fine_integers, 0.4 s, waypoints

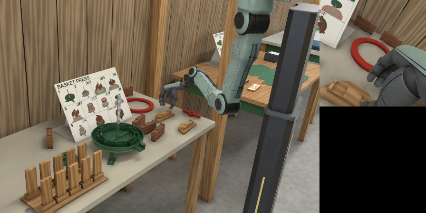R 530 -252 78, 9 15 -99, 97 -22 5, 42, tips 20 26 149, 31 87 150, 8 87 150, -13 48 79. Base. Camera -248 1508 930, 39 -83 -41, -89 -45 8
52971,-25165,7787,-23969,-19191,-2496,4218,1960,2563,14887,3059,8711,15008,803,8670,14969,-1318,4847,7946,0,0,0

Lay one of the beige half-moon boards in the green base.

52958,-25215,5330,-23963,-19193,-2501,3044,1965,3203,14888,3059,7963,15010,802,8037,14970,-1316,4847,7957,0,0,0
